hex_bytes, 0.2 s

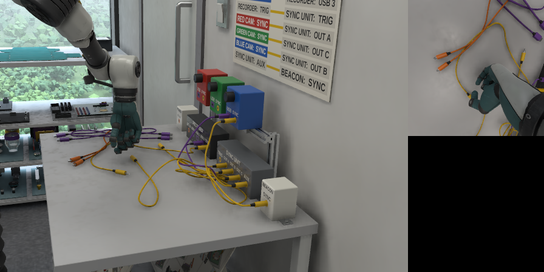R -223 448 1202, -9 70 -71, 10 71 69, 8, tips 18 31 106, 18 63 108, 6 44 74, -10 40 66, -22 39 60. Base. Camera 494, 1 31 95, 100 -3 0

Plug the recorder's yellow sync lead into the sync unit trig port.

7DF80F7F2803914A26EBB800800800800800800800800800800800800800800800800800800
